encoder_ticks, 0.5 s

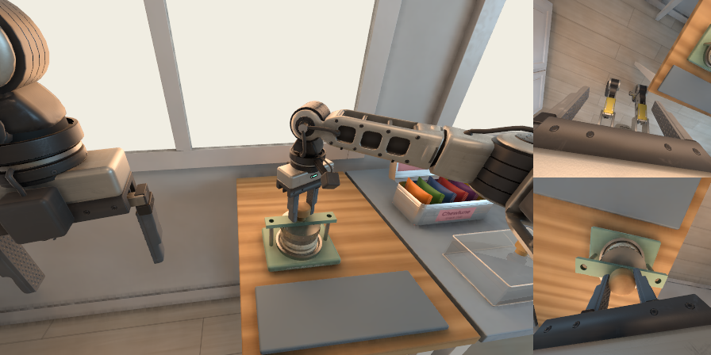R joints 88 45 -85 91 -91 94 31, 491 -226 896, 0 0 -100, -26 97 0, 39. L joints 111 35 -85 115 -67 98 -97, 342 97 1022, 0 0 -100, 0 -100 0, 110. Torso joints 335. Base. Camera 126 -27 1232, 82 -26 -52, -30 -95 0
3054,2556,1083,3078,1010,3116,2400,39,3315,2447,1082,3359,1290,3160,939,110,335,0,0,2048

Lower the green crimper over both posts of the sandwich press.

3031,2557,1074,3079,994,3091,2399,30,3315,2448,1082,3359,1290,3160,939,110,335,0,0,2048
